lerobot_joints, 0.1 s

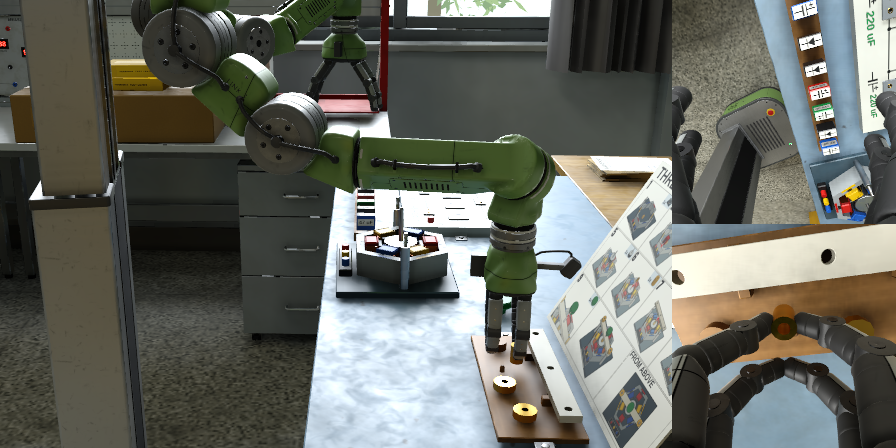R joints 21 -6 43 53 145 110 -129, 472 -346 45, 0 0 -100, -31 -95 -1, 11, tips 19 -13 146, 18 14 147, -18 5 143, -18 -5 143. L joints 38 -21 79 57 115 154 -132, 390 441 241, 0 0 -100, 88 -48 0, 126, tips 18 74 147, 18 -74 147, -18 -74 147, -18 74 147. Torso joints 806. Base. Camera 66 -1301 574, 16 93 -33, 98 -17 0
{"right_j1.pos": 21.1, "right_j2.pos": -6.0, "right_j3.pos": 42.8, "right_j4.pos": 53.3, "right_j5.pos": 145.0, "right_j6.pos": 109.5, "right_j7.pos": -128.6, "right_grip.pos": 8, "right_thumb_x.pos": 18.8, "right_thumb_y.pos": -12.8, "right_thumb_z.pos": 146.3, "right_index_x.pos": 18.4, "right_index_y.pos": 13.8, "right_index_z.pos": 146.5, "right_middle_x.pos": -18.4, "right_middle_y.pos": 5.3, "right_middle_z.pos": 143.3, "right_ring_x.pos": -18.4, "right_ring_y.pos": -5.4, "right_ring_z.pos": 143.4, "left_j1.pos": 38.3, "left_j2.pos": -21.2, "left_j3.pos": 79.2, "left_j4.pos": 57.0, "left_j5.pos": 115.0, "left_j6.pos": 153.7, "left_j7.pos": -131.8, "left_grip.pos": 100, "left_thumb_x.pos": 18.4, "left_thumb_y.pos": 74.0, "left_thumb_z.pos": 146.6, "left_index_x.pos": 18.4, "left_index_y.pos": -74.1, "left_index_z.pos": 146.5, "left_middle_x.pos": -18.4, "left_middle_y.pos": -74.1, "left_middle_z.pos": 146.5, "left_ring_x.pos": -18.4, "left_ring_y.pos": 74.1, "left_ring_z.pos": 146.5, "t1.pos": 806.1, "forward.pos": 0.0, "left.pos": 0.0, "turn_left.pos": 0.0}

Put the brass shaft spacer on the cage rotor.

{"right_j1.pos": 16.9, "right_j2.pos": -9.7, "right_j3.pos": 47.3, "right_j4.pos": 56.5, "right_j5.pos": 142.0, "right_j6.pos": 115.4, "right_j7.pos": -127.2, "right_grip.pos": 0, "right_thumb_x.pos": 18.8, "right_thumb_y.pos": 4.8, "right_thumb_z.pos": 138.3, "right_index_x.pos": 18.4, "right_index_y.pos": -11.1, "right_index_z.pos": 134.5, "right_middle_x.pos": -18.4, "right_middle_y.pos": -9.9, "right_middle_z.pos": 135.0, "right_ring_x.pos": -18.4, "right_ring_y.pos": 10.2, "right_ring_z.pos": 135.1, "left_j1.pos": 38.3, "left_j2.pos": -21.2, "left_j3.pos": 79.2, "left_j4.pos": 57.0, "left_j5.pos": 115.1, "left_j6.pos": 153.7, "left_j7.pos": -131.8, "left_grip.pos": 100, "left_thumb_x.pos": 18.4, "left_thumb_y.pos": 74.0, "left_thumb_z.pos": 146.6, "left_index_x.pos": 18.4, "left_index_y.pos": -74.1, "left_index_z.pos": 146.5, "left_middle_x.pos": -18.4, "left_middle_y.pos": -74.1, "left_middle_z.pos": 146.5, "left_ring_x.pos": -18.4, "left_ring_y.pos": 74.1, "left_ring_z.pos": 146.5, "t1.pos": 806.1, "forward.pos": 0.0, "left.pos": -0.1, "turn_left.pos": 0.0}
